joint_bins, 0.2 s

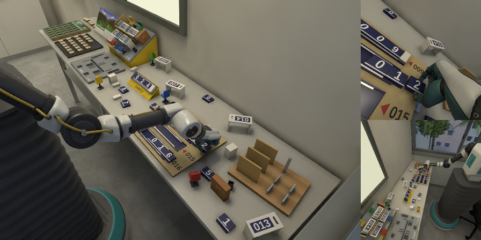R joints 24 22 52 26 -41 -8, 543 -450 41, 3 0 -100, 99 -14 3, 16, tips 15 26 124, 16 69 125, 6 45 63, -10 43 57, -22 42 52. Torso joints 458. Base. Camera 29 -818 754, 53 52 -68, 69 -72 -1

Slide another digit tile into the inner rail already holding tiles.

128 128 129 128 128 128 3 128 128 128 128 128 128 128 128 128 128 128 128 128 128 128 128 128 128 128
